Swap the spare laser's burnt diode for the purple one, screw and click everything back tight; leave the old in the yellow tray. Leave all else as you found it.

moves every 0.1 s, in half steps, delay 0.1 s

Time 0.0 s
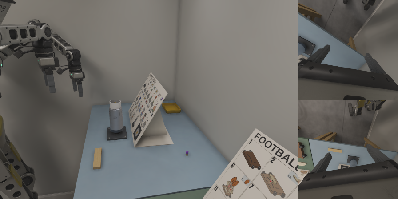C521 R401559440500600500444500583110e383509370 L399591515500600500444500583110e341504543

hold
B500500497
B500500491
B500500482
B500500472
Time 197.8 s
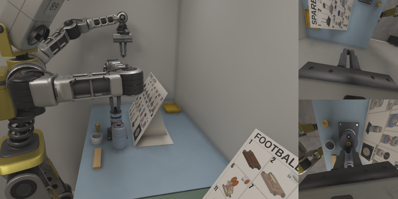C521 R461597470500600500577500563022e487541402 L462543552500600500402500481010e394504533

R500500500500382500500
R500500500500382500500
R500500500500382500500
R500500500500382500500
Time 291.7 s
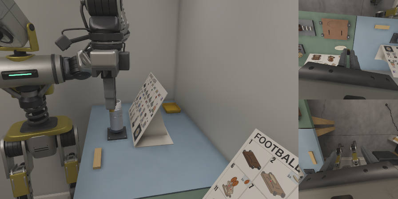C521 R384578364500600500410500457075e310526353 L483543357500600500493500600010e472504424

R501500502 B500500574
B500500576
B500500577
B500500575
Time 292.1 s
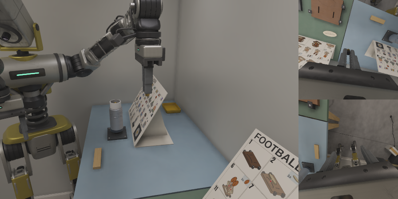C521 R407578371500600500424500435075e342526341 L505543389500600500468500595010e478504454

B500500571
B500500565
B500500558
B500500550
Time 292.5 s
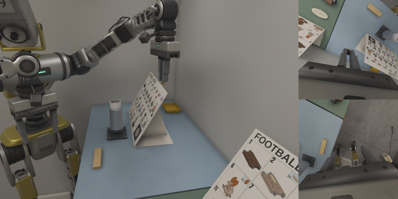C521 R424578380500600500438500421075e365526338 L516543418500600500450500586010e476504476

B500500540
L499500498 B500500529
R499500498 B500500517
R498500496 L500500496
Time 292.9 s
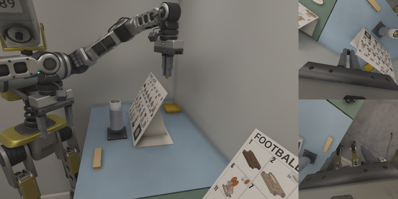C521 R431578386500600500446500416075e377526338 L519543432500600500442500581010e474504486

hold
hold
hold
hold
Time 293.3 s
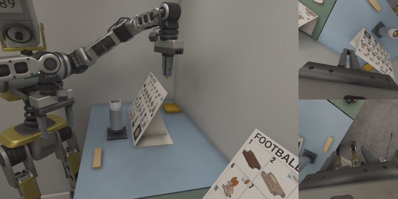C521 R431578385500600500446500416075e376526338 L519543431500600500442500581010e474504485

L505504527499494498500
L512508557495486496500
L521512591492476493500
L525516611494470492500
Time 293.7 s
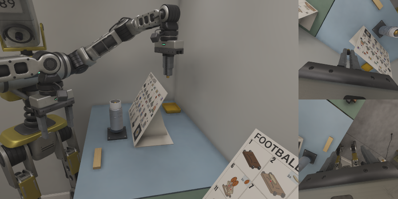C521 R431578385500600500446500416075e376526338 L521544443503600497434504575010e474504499

L527518619494470492500
L528518621491470491500
L527518624491468491500
L527518624492468493500e482554595
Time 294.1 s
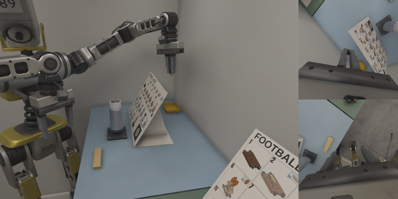C521 R431578385500600500446500416075e376526338 L528548469511599492419514557010e472510523

L527518624490468494500e482564586
L529520623490468494500e477558576
L528518621490470494500e471550565
L526518622489470492500
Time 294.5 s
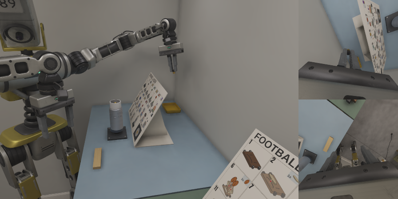C521 R431578385500600500446500416075e376526338 L533552493517598488409520537010e468520537

L526520622487468493500
L524522623486468496500
L521524622486470496500
L520528620486470496500
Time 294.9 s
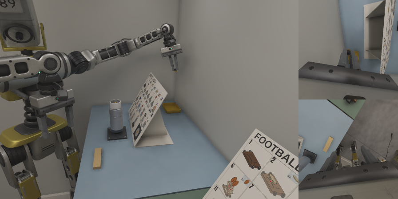C521 R431578385500600500446500416075e376526338 L539557523525595482404527510010e461533550

L516532620486470496500
L510538617486472496500
L502544603491482496500
L494550587496492497500
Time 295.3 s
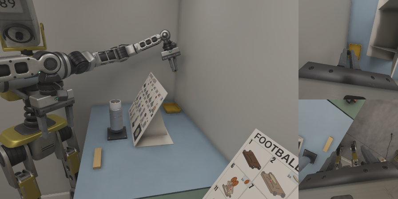C521 R431578386500600500446500416075e376526338 L542566548532592478405530488010e457541554

L484554567
L476558553
L476562544
L478568536e476544510
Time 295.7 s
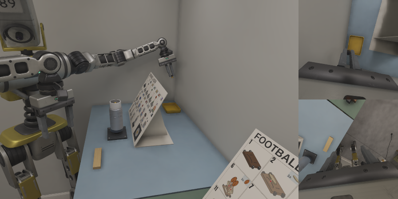C521 R431578385500600500446500416075e376526338 L537578561532592478406530487010e452549557

L483574527
L488572520
L493560513
L497544504
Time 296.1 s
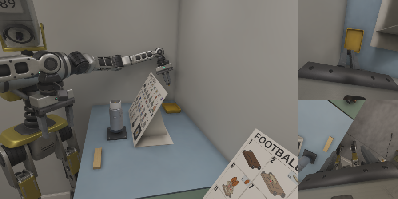C521 R431578385500600500446500416075e376526338 L534592566532592478405530487010e449555559

L498522501
L500506500
hold
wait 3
L499512498
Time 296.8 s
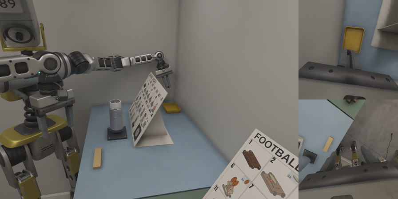C521 R431578385500600500446500416075e376526338 L534596566532592478405530487010e448556559

L500526496
L499548498e495518498
L500562500e498522496
L500570500
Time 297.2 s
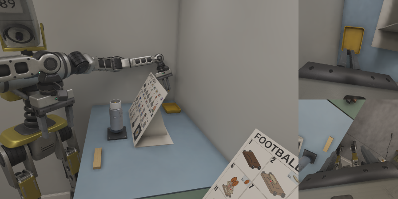C521 R431578385500600500446500416075e376526338 L534604565532592478405530487010e447559559

L500568500
L500568500
L499566503e503526489
L499556503e504554478
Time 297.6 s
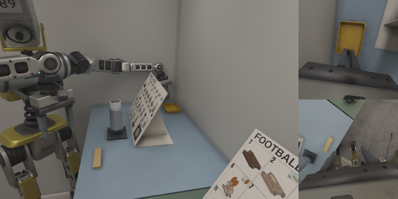C521 R431578385500600500446500416075e376526338 L534619565532592478405530488010e448563557

L500546500e506560472
L501534497e507538478
L500524500e503522485
L500512500
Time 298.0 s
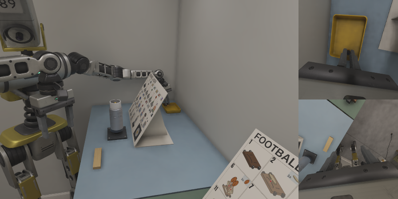C521 R431578385500600500446500416075e376526338 L534628565532592478405530487010e449571553

L500504500
hold
hold
L500502500500498500513
hold
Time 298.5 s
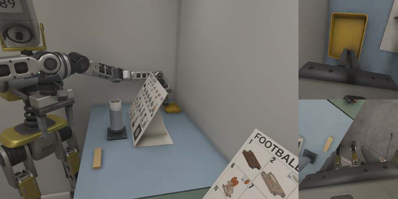C521 R431578385500600500446500416075e376526338 L534629565532592478406530488010e449572552

L500500500500500500500
hold
hold
hold
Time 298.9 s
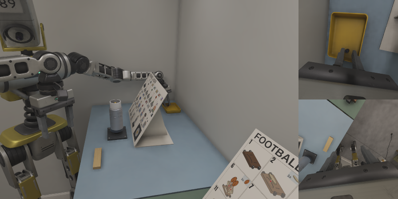C521 R431578385500600500446500416075e376526338 L534629565532592478406530487023e449572552

L500484500
L500464500
L500446500e491464521
L500436500e492452524
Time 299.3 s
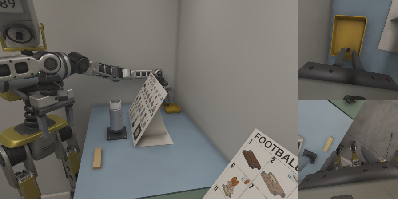C521 R431578385500600500446500416075e376526338 L534622565532592479406530487023e448569555

L500426500e493452522
L500420500e496452518
L502416499e500454513
L502414499500500500540e505468506
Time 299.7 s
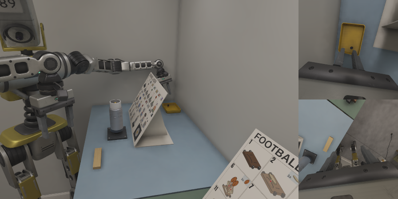C521 R431578385500600500446500416075e376526338 L534605565533592479406530487023e447558559

L499412498500500500540e508476503
L500410496500500500540e512480498
L503406485501500502513
L508402469
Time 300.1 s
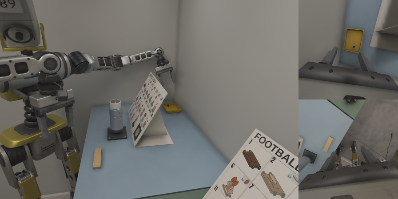C521 R431578385500600500446500416075e376526338 L535585564533592479406530487070e449553559

L514404450
L516408435
L517414425
L519422424
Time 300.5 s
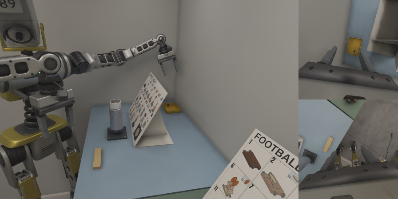C521 R431578385500600500446500416075e376526338 L538565551532592479406530487070e455544556

L517438437
L512456455
L506478477
hold
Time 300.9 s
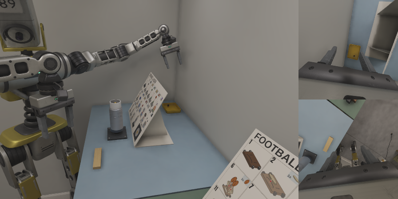C521 R431578385500600500446500416075e376526338 L540555541532592479405530487070e459538553

hold
L501500502
hold
hold
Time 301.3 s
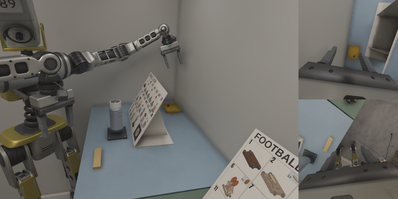C521 R431578385500600500446500416075e376526338 L540554540532592479405530487070e459538552

hold
hold
hold
hold
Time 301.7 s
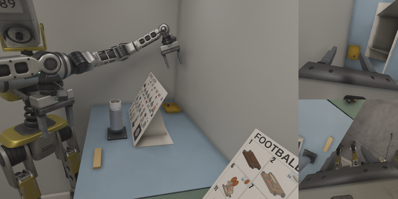C521 R431578385500600500446500416075e376526338 L540554540532592479405530487070e459538552

hold
hold
hold
hold
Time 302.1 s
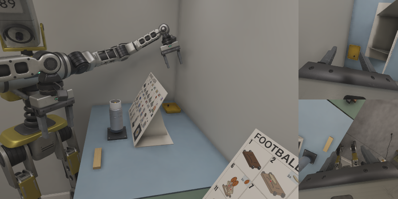C521 R431578385500600500446500416075e376526338 L540554540532592479405530487070e459538552

done
